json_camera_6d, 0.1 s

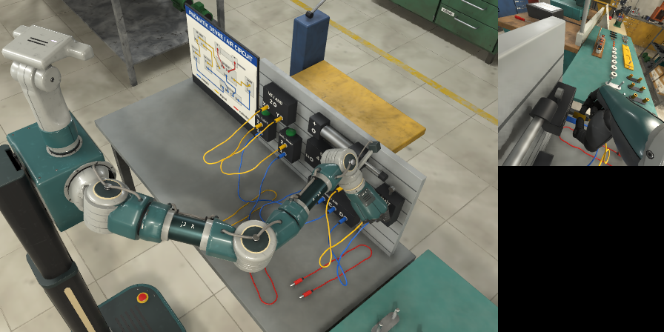R 351 131 1303, 26 42 87, 58 65 -49, 1, tips 18 35 106, 19 56 108, 7 46 63, -10 44 56, -22 42 51. Base. Camera 1277, 0 -67 -74
{"arm": {"position": [0.351, 0.131, 1.303], "rotation": [0.774, -0.629, 0.072, 0.577, 0.655, -0.488], "gripper": 0.001, "thumb": [0.018, 0.035, 0.106], "index": [0.019, 0.056, 0.108], "middle": [0.007, 0.046, 0.063], "ring": [-0.010, 0.044, 0.056], "little": [-0.022, 0.042, 0.051]}, "base": [0.000, 0.000, 0.000]}

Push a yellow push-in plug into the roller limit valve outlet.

{"arm": {"position": [0.352, 0.129, 1.304], "rotation": [0.774, -0.629, 0.072, 0.578, 0.654, -0.488], "gripper": 0.000, "thumb": [0.020, 0.046, 0.100], "index": [0.021, 0.046, 0.102], "middle": [0.007, 0.046, 0.063], "ring": [-0.010, 0.044, 0.056], "little": [-0.022, 0.042, 0.051]}, "base": [0.000, 0.000, 0.000]}
